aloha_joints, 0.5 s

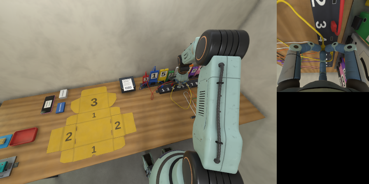R joints 23 42 89 -13 39 23, 492 -268 846, -2 -20 -98, 82 -56 10, 8, tips 0 -13 132, 11 8 132, -8 4 129. Torso joints 270. Base. Camera 44 192 1509, 56 -14 -82, -24 -97 0
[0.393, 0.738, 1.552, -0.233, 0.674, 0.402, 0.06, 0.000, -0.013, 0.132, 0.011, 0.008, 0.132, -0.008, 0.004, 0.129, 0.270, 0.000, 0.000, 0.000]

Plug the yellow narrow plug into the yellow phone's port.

[0.422, 0.545, 1.609, 0.005, 0.705, -0.124, 0.05, 0.000, -0.012, 0.132, 0.010, 0.006, 0.132, -0.011, 0.006, 0.131, 0.270, 0.000, 0.000, 0.000]
